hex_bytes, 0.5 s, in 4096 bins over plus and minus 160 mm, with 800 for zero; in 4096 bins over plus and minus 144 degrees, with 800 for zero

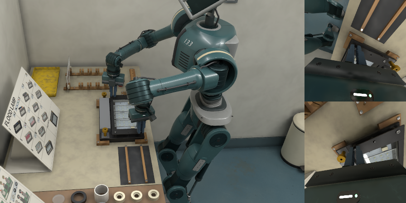R -136 1059 1494, -1 100 0, 100 1 -9, 7. L 16 1060 1216, -1 100 -1, -94 -1 -35, 8. Base. Camera 1124, 4 59 81, 100 -7 0

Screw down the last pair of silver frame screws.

8007FD7DB800800800D088047FB7D8801801800D21800800800
